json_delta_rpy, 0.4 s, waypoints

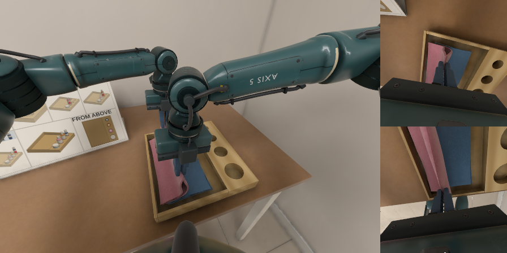R 323 18 108, -3 10 -99, 29 -95 -11, 4. L 513 80 112, -3 9 -100, 30 -95 -10, 4. Base. Camera 116 -2 404, 79 -2 -61, -2 -100 0

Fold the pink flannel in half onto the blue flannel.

{"right": {"position": {"x": 13.4, "y": -46.3, "z": -41.1}, "rotation": {"roll": 7.5, "pitch": 2.5, "yaw": 0.1}, "grip": 0.00}, "left": {"position": {"x": 14.6, "y": -45.7, "z": -40.9}, "rotation": {"roll": 7.4, "pitch": 2.4, "yaw": 0.2}, "grip": 0.00}, "base": {"forward": -0.1, "left": 0.3, "turn_left": 0.0}}
